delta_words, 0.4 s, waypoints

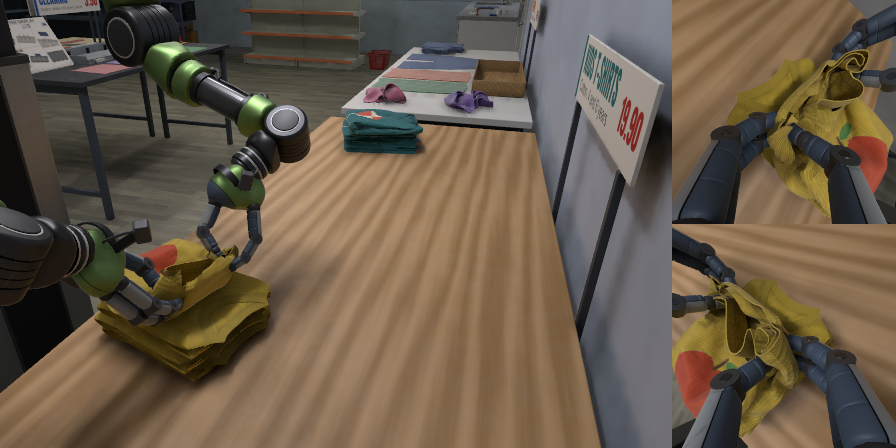R -230 401 560, 50 78 37, 29 24 -92, 0, tips 0 -6 144, 12 9 147, -12 10 147. L -167 401 666, -9 78 -61, -95 -25 -17, 0, tips 0 7 143, 12 -9 147, -12 -10 146. Base. Camera 504, 0 45 89, 100 0 0

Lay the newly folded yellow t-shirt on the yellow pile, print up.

R right 13 down 5 near 10 tipaway 6 cw 1 tipleft 5t500530479i500472484m500473486 L right 15 down 6 near 6 tipaway 2 ccw 1 tipleft 7t500472482i500526485m500523488 B500500500
